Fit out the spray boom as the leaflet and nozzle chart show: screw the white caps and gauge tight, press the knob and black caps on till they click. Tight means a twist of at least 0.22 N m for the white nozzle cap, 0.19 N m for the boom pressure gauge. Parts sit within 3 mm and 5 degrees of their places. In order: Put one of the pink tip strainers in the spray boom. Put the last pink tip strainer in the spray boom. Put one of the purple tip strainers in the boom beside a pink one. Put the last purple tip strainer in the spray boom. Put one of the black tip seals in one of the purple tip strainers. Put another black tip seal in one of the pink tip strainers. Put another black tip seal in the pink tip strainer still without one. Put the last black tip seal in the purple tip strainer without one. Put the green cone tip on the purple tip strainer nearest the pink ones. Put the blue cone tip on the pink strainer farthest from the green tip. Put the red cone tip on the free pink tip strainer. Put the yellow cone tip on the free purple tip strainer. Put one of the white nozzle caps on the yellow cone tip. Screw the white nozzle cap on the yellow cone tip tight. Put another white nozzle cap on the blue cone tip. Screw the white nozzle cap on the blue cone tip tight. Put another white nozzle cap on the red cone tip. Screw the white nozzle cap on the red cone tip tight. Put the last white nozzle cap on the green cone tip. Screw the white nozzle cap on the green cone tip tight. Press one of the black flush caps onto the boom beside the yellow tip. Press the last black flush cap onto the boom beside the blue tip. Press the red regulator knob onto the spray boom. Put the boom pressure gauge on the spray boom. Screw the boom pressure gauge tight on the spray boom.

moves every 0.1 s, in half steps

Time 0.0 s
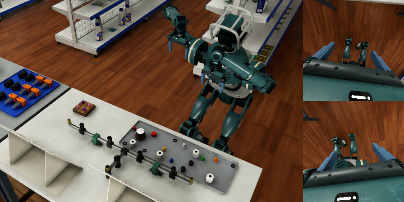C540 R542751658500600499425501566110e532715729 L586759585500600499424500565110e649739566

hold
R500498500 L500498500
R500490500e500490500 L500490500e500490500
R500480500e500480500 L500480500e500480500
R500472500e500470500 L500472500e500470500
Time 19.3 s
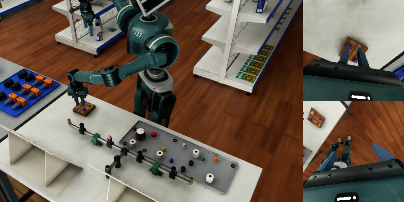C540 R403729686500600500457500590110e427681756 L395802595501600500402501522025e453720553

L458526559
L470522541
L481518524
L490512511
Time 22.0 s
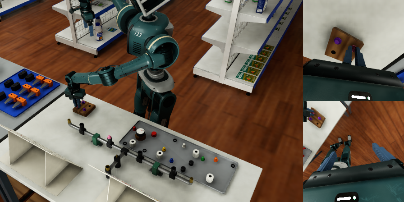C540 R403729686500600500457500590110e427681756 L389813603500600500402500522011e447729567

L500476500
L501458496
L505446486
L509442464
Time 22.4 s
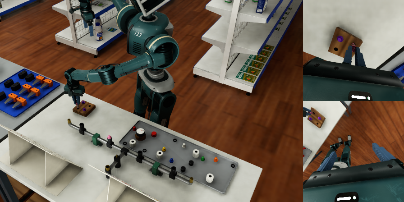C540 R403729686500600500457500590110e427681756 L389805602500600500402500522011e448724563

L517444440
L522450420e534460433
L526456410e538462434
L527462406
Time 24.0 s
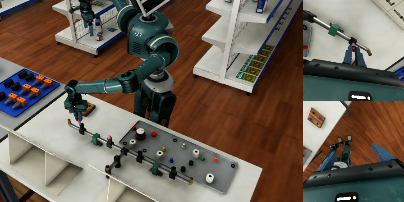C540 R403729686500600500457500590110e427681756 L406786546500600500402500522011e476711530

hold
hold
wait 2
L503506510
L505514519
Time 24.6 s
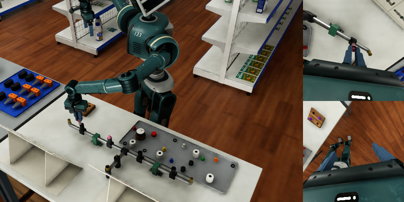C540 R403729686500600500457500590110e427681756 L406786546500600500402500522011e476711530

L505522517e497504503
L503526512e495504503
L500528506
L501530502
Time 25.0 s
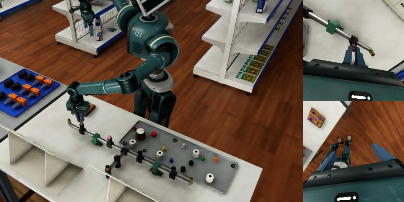C540 R403729686500600500457500590110e427681756 L407792549500600500402500522011e475713531

L500526500
L500522500
L500512500
hold
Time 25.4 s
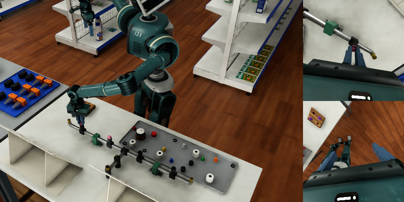C540 R403729686500600500457500590110e427681756 L407796549500600500402500522011e474715531

hold
L500500500
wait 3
L500500500500500500514
hold
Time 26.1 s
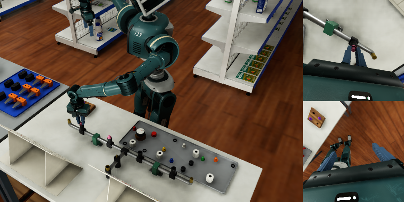C540 R403729686500600500457500590110e427681756 L407796549500600500402500522019e474715531

hold
hold
hold
L500492500
L500482500
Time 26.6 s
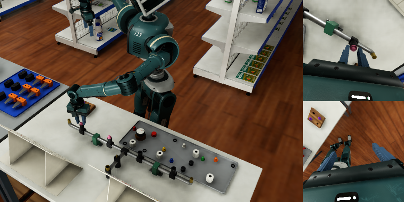C540 R403729686500600500457500590110e427681756 L407795549500600500402500522025e474715531

L499472511
L496466526
L493476552
L489490575
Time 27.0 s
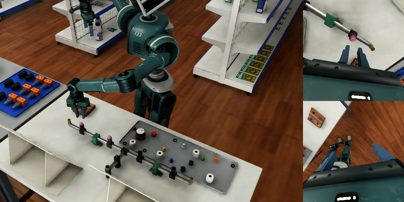C540 R403729686500600500457500590110e427681756 L406789557500600500402500522025e473712532

L487506592
L487518599
L487528599
L486532597
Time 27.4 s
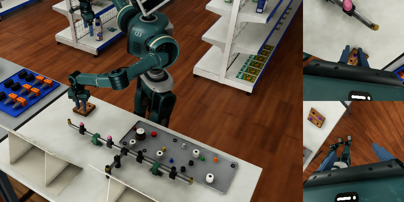C540 R403729686500600500457500590110e427681756 L403793578500600500402500522025e464714539

L490540594
L490546587e458524553
L492546570e465524549
L492542550
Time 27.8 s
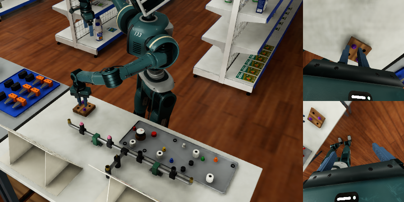C540 R403729686500600500457500590110e427681756 L400803594501600500402501522025e455719551

L497534528
L499524513
L499510502
hold
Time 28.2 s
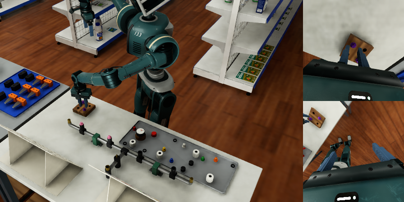C540 R403729686500600500457500590110e427681756 L400807597500600500402500522025e453723554

hold
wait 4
L500514500
L502526499
L502528501
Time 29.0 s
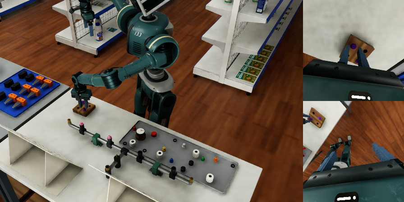C540 R403729686500600500457500590110e427681756 L400809597500600500402500522025e453724554

L500522500
L498512501
hold
hold
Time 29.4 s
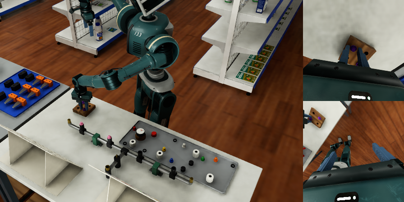C540 R403729686500600500457500590110e427681756 L400813597500600500402500522025e453726555

L500500500500500500484
hold
hold
hold
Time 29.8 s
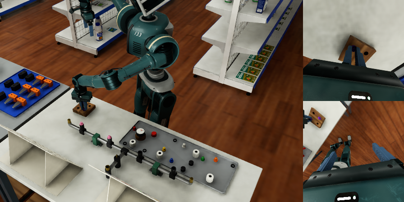C540 R403729686500600500457500590110e427681756 L400813597500600500402500522011e453726555

hold
hold
L500500500500500500497
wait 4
L500488500
L502474499
L503460495500498500500
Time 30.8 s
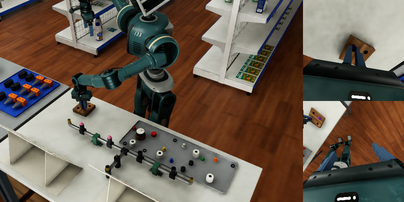C540 R403729686500600500457500590110e427681756 L400810597500600500402500522011e453724554

L509454487500496500500
L527454468500492500500
L546462448500490500500
L561468432500490500500
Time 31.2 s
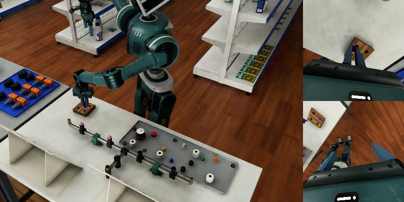C540 R403729686500600500457500590110e427681757 L406801591500600500401500517011e458718546

L567472424502490499500
L568476422499490498500e575468431
L570478421499488498500e579474440
L570478421499488498500e588478441
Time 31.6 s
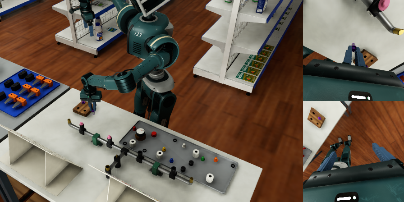C540 R403729686500600500457500590110e427681756 L421795574499600500400499509011e474712531

L572482419499490498500e592484449
L572484419499490498500e594484456
L570484419500488500500e598486464
L570484419500488500500
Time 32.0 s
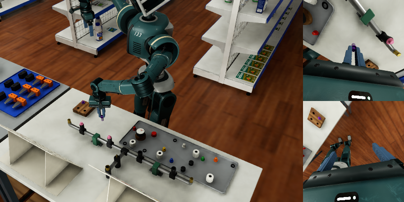C540 R403729686500600500457500590110e427681756 L436791557499600500400499501011e495708521

L572486419499490498500
L570486419499490498500
L570486419499490498500
L572488419498490501500
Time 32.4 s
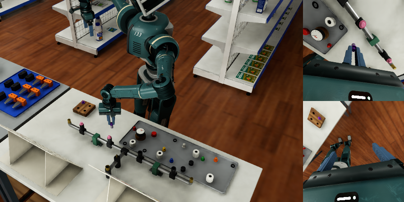C540 R403729686500600500457500590110e427681757 L451788540500600501400500493011e518709518

L572488419498488499500
L572488419499488498500
L570490419500490500500
L570492419500490500500
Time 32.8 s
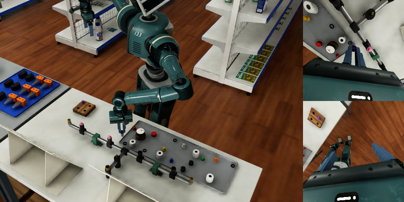C540 R403729686500600500457500590110e427681757 L467786523499600501401500485011e539711521

L572492419499488498500
L572494419498488499500
L570496421498488499500
L561500432499490498500
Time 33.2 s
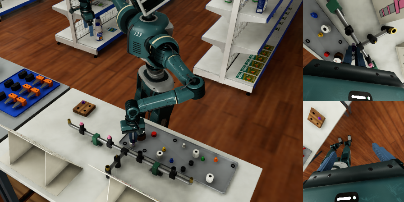C540 R403729686500600500457500590110e427681757 L483785506500600500403500476011e553714526

L546504446500490500500e525510516
L528506466498492501500e513512509
L516508481498494499500
L506504492499496498500
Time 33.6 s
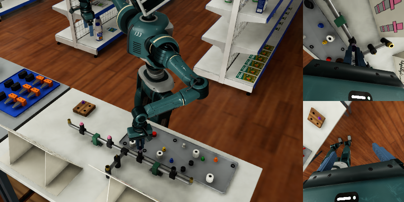C540 R403729686500600500457500590110e427681756 L490786498500600500404500471011e557716528

L501502498
hold
hold
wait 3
L497506511
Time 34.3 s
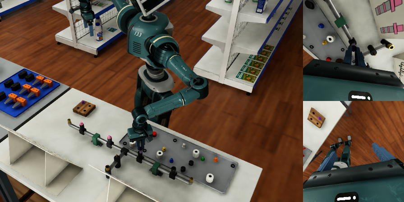C540 R403729686500600500457500590110e427681756 L490786498500600500405500470011e556716528

L495514520
L495522520
L497526513
L498530509
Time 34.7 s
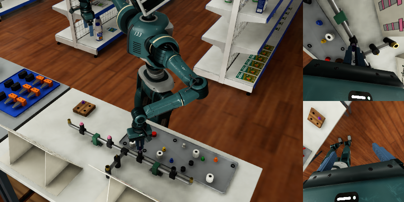C540 R403729686500600500457500590110e427681756 L489790501500600500405500470011e556715527

L499530502
L500528500
L500522500
L500512500
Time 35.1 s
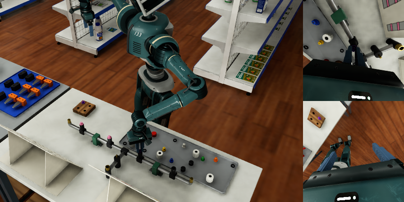C540 R403729686500600500457500590110e427681756 L489796502500600500405500470011e554715527

hold
hold
hold
L500500500
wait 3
L500500500500500500514
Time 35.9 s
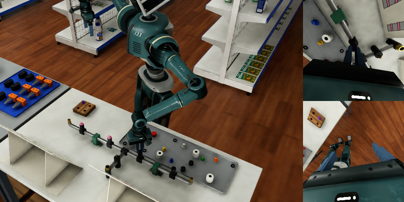C540 R403729686500600500457500590110e427681756 L489796502500600500405500470011e554715526

hold
hold
hold
L500496500
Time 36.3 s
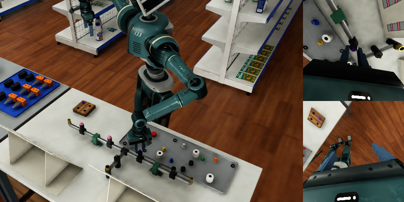C540 R403729686500600500457500590110e427681756 L489796502500600500405500470025e554715527

L500484500
L494476508
L481474524501498502500
L466478542
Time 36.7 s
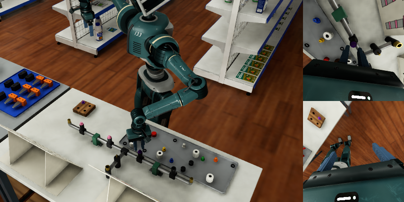C540 R403729686500600500457500590110e427681756 L487792504500600500405500469025e555715527

L447484564500498500500
L434492580499496498500
L430498587
L428502587502498501500
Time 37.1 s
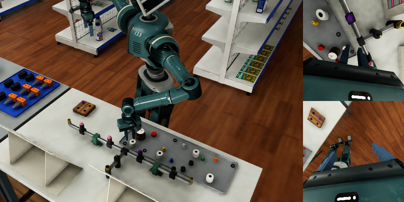C540 R403729686500600500457500590110e427680756 L474790519500600499406500467025e545713523

L428506587502496501500e419486474
L429508589e406480480
L430510589500498500500
L430508587500496500500
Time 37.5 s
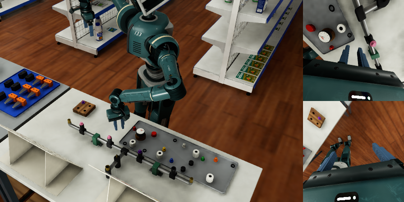C540 R403729686500600500457500590110e427680757 L459791538500600500406500465025e525710518

L430510587
L430510587502496501500
L430512587e391498517
L430512587501498502500
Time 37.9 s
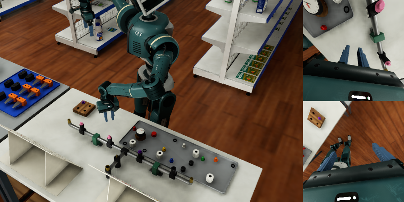C540 R403729686500600500457500590110e427680756 L443793556500600500407500463025e501710519

L429512585500498500500
L430512587500496500500
L430514587
L430516587501498502500
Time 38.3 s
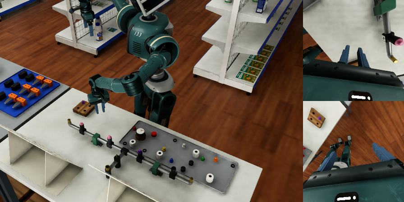C540 R403729686500600500457500590110e427680756 L428796575501600499408500461025e478713528

L429516585501496502500e412516565
L431516584e419516569
L429518585502498501500e426520573
L431520584502496501500
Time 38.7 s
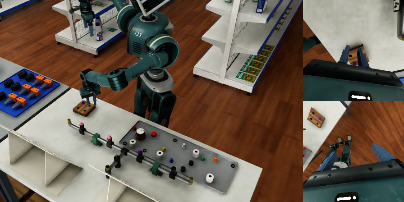C540 R403729686500600500457500590110e427681756 L413800593500600500409500459025e460717543

L429520585
L434522580500498500500
L445522566500498500500
L459520550501496502500
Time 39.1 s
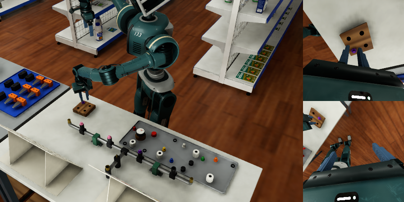C540 R403729686500600500457500590110e427681756 L399805610501600500410501457025e449723562

L475516529
L487510512
hold
L500502500
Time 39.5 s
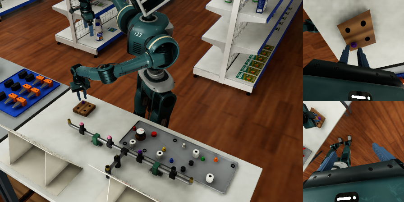C540 R403729686500600500457500590110e427681756 L395807614500600500411500455025e447726567

hold
hold
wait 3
L499514498
L497526497
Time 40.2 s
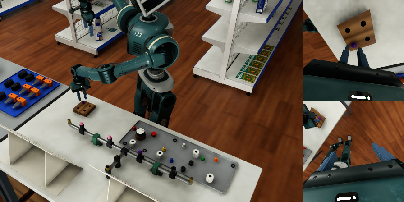C540 R403729686500600500457500590110e427681756 L395807614500600500410500455025e447726567

L498528499
L500522500
hold
L500504500
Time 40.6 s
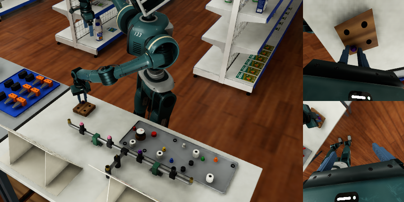C540 R403729686500600500457500590110e427681756 L395813614500600500410500455025e447729568

hold
L498500501500500500484
hold
L500500500
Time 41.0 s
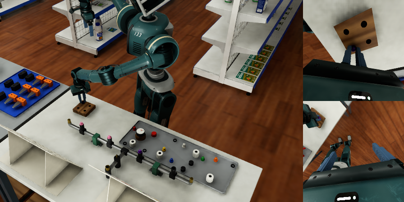C540 R403729686500600500457500590110e427681756 L395813614500600500410500455012e447729568

hold
hold
hold
L500500500498500501497
hold
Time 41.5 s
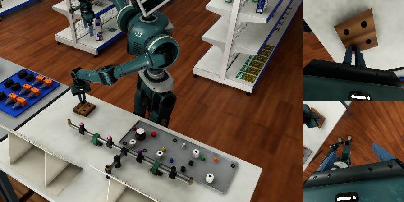C540 R403729686500600500457500590110e427681756 L395813614499600500411499455011e447729568

L500500500500500500500
hold
hold
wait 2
L500488500
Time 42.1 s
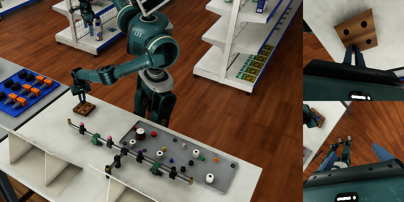C540 R403729686500600500457500590110e427681756 L395813614500600500411500455011e447729568

L501474498
L503460495
L511456489500498500500
L529460470499494498500
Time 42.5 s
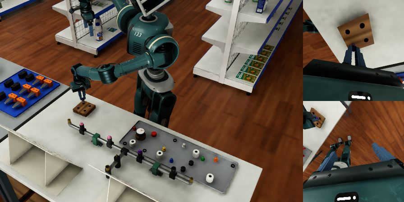C540 R403729686500600500457500590110e427681756 L397804612499600500411499454011e447724565

L551468449499494498500
L565474433500494500500
L571476425500494500500
L575480422499494498500
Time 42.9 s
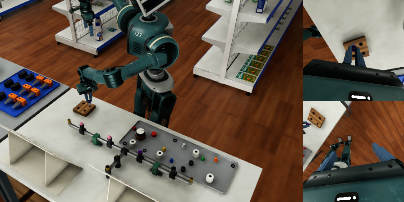C540 R403729686500600500457500590110e427681756 L411798598499600500413499450011e456718548

L576482422499494498500
L576484422499494498500e572474429
L576486422499494498500e578474434
L576486420499494498500
